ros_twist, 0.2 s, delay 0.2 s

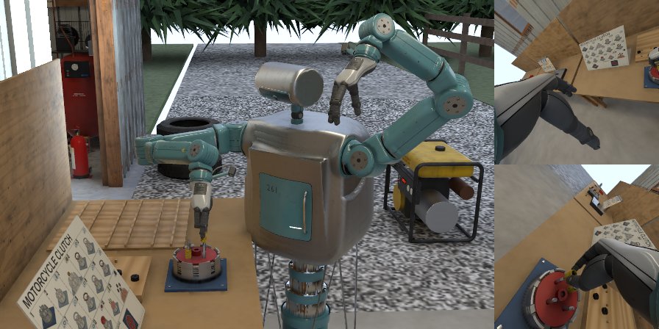R 463 -44 145, 0 0 -100, 83 56 0, 3, tips 15 35 125, 15 61 126, 7 45 63. L 325 306 496, 0 0 -100, -100 0 0, 96, tips 15 12 123, 21 -106 124, 4 -106 125. Base. Camera 1563 1000 776, -75 -60 -28, -63 78 0

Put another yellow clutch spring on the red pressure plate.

right_twist: {linear: {x: -0.001, y: 0.001, z: -0.031}, angular: {x: 0.04, y: -0.02, z: 0.00}}
right_gripper: {position: 0.000}
right_thumb: {thumb_x: 0.000, thumb_y: 0.000, thumb_z: 0.000}
right_index: {index_x: 0.000, index_y: 0.000, index_z: 0.000}
right_middle: {middle_x: 0.000, middle_y: 0.000, middle_z: 0.000}
left_twist: {linear: {x: 0.000, y: 0.000, z: 0.000}, angular: {x: 0.00, y: 0.00, z: 0.00}}
left_gripper: {position: 0.096}
left_thumb: {thumb_x: 0.000, thumb_y: 0.000, thumb_z: 0.000}
left_index: {index_x: 0.000, index_y: 0.000, index_z: 0.000}
left_middle: {middle_x: 0.000, middle_y: 0.000, middle_z: 0.000}
cmd_vel: {linear: {x: 0.000, y: 0.000}, angular: {z: 0.00}}
